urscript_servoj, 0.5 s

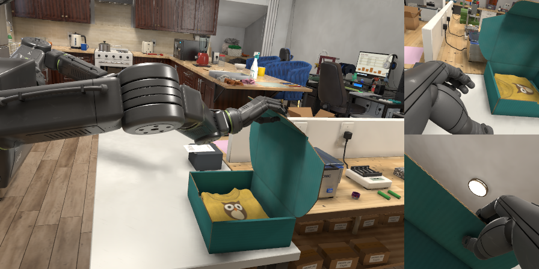R joints 106 15 -122 83 -8 -72 123, 723 -37 1114, 93 -2 -36, 36 -1 93, 0, tips 13 37 102, 19 47 104, 4 48 104, -10 48 102, -23 51 91. L joints 41 105 -53 134 82 -16 72, 429 273 1002, 20 -74 -64, -97 -26 0, 59, tips 12 -4 105, 18 -75 106, 3 -75 105, -11 -75 102, -23 -76 91. Torso joints 672. Base. Camera 310 -720 1302, 28 91 -31, 96 -27 9
servoj([1.8459, 0.2581, -2.1309, 1.4572, -0.1369, -1.2616, 2.1534]) # right
rq_move(255) # right
set_thumb([0.013, 0.037, 0.102]) # right
set_index([0.019, 0.047, 0.104]) # right
set_middle([0.004, 0.048, 0.104]) # right
set_ring([-0.010, 0.048, 0.102]) # right
set_little([-0.023, 0.051, 0.091]) # right
servoj([0.7108, 1.8258, -0.9218, 2.3340, 1.4390, -0.2713, 1.2579]) # left
rq_move(69) # left
set_thumb([0.012, -0.004, 0.105]) # left
set_index([0.018, -0.075, 0.106]) # left
set_middle([0.003, -0.075, 0.105]) # left
set_ring([-0.011, -0.075, 0.102]) # left
set_little([-0.023, -0.076, 0.091]) # left
set_torso([0.672])
set_base([0.000, 0.000, 0.0000])

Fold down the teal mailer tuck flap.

servoj([1.6818, 0.2222, -2.1240, 1.3335, -0.4264, -1.3904, 2.2474]) # right
set_thumb([0.014, 0.047, 0.098]) # right
set_index([0.017, 0.035, 0.099]) # right
set_middle([0.004, 0.043, 0.101]) # right
set_ring([-0.010, 0.043, 0.101]) # right
set_little([-0.023, 0.051, 0.092]) # right
servoj([0.7100, 1.8245, -0.9208, 2.3325, 1.4418, -0.2719, 1.2552]) # left
set_little([-0.023, -0.077, 0.091]) # left
set_base([0.000, 0.000, 0.0001])
